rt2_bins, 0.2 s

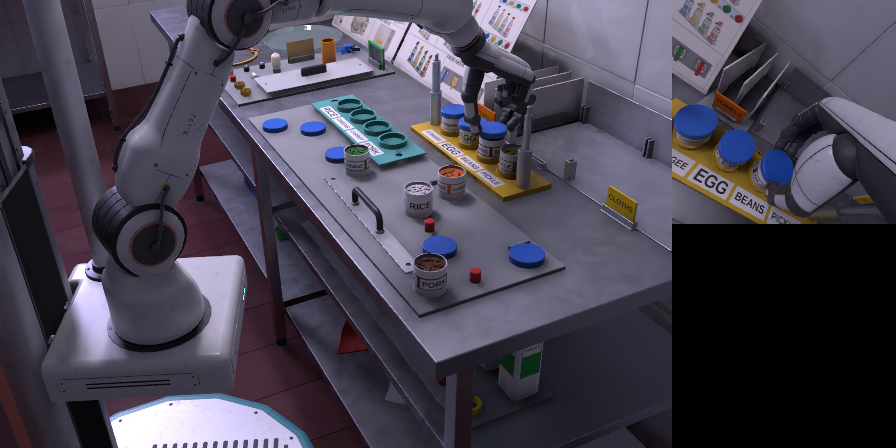R 683 392 89, -1 0 -100, 92 39 -1, 51, tips 21 31 176, 33 103 178, 9 104 177, -15 60 82, -31 58 74. Camera 378 -976 722, -1 85 -53, 100 -2 -5

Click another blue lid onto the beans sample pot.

0 129 128 127 128 128 128 186 128 128 128 128 128 128 128 128 128 128 128 128 128 128 128
